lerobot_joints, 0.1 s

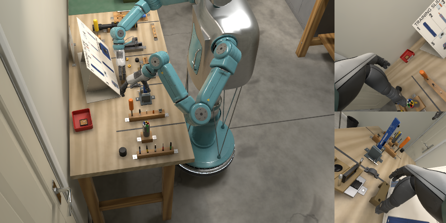R joints 68 32 -86 71 104 -49 -59, 502 -117 886, 0 0 -100, 11 99 0, 88, tips 15 -5 125, 24 98 125, 6 98 125. L joints 52 49 -30 127 50 -103 47, 456 258 1133, 0 0 -100, -100 0 0, 96, tips 15 12 123, 21 -106 124, 4 -106 125. Torso joints 390. Base. Camera 517 1360 2375, -12 -61 -78, -99 16 2
{"right_j1.pos": 67.5, "right_j2.pos": 31.8, "right_j3.pos": -86.3, "right_j4.pos": 70.9, "right_j5.pos": 104.1, "right_j6.pos": -49.2, "right_j7.pos": -58.8, "right_grip.pos": 92, "right_thumb_x.pos": 14.8, "right_thumb_y.pos": -5.0, "right_thumb_z.pos": 124.7, "right_index_x.pos": 23.5, "right_index_y.pos": 98.0, "right_index_z.pos": 125.1, "right_middle_x.pos": 6.2, "right_middle_y.pos": 98.1, "right_middle_z.pos": 125.3, "left_j1.pos": 52.1, "left_j2.pos": 49.4, "left_j3.pos": -29.8, "left_j4.pos": 127.0, "left_j5.pos": 49.6, "left_j6.pos": -102.9, "left_j7.pos": 47.2, "left_grip.pos": 100, "left_thumb_x.pos": 15.1, "left_thumb_y.pos": 11.9, "left_thumb_z.pos": 123.1, "left_index_x.pos": 21.2, "left_index_y.pos": -105.6, "left_index_z.pos": 124.2, "left_middle_x.pos": 4.1, "left_middle_y.pos": -106.2, "left_middle_z.pos": 125.3, "t1.pos": 390.3, "forward.pos": 0.0, "left.pos": 0.0, "turn_left.pos": 0.0}

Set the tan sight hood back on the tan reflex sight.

{"right_j1.pos": 65.4, "right_j2.pos": 30.2, "right_j3.pos": -85.7, "right_j4.pos": 67.7, "right_j5.pos": 104.2, "right_j6.pos": -48.5, "right_j7.pos": -61.5, "right_grip.pos": 92, "right_thumb_x.pos": 14.9, "right_thumb_y.pos": -5.2, "right_thumb_z.pos": 124.3, "right_index_x.pos": 23.5, "right_index_y.pos": 98.1, "right_index_z.pos": 125.6, "right_middle_x.pos": 6.2, "right_middle_y.pos": 98.3, "right_middle_z.pos": 125.3, "left_j1.pos": 52.1, "left_j2.pos": 49.4, "left_j3.pos": -29.8, "left_j4.pos": 126.9, "left_j5.pos": 49.6, "left_j6.pos": -102.9, "left_j7.pos": 47.2, "left_grip.pos": 100, "left_thumb_x.pos": 15.1, "left_thumb_y.pos": 11.9, "left_thumb_z.pos": 123.1, "left_index_x.pos": 21.2, "left_index_y.pos": -105.6, "left_index_z.pos": 124.3, "left_middle_x.pos": 4.1, "left_middle_y.pos": -106.2, "left_middle_z.pos": 125.3, "t1.pos": 390.3, "forward.pos": 0.0, "left.pos": 0.1, "turn_left.pos": 0.0}
